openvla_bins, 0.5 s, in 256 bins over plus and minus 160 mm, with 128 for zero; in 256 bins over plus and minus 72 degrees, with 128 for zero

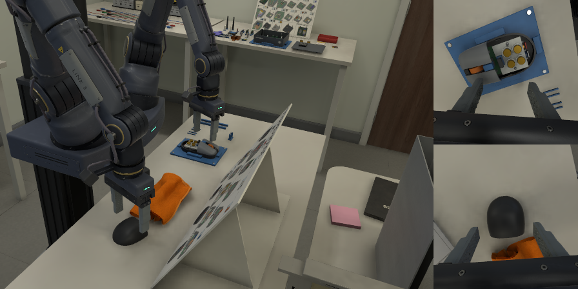R -190 159 839, -7 87 49, -76 -37 54, 80. L -38 -38 1196, -8 87 49, -69 -40 60, 66. Base. Camera 1413, 7 -87 -49

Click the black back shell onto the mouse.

127 131 130 128 128 128 185 129 121 128 128 128 128 153 128 128 128
